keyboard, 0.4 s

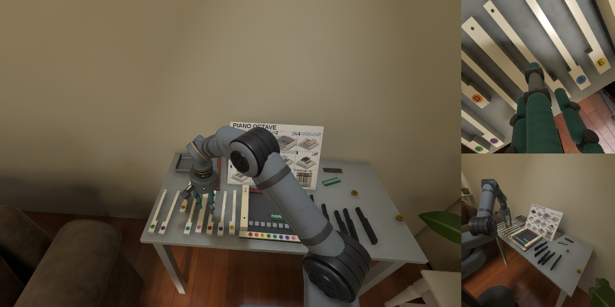R -91 719 491, 0 100 0, 100 0 4, 46. Base. Camera 799, 0 67 75, 100 0 0

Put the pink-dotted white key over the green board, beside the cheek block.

> a19 f18 w1 e5
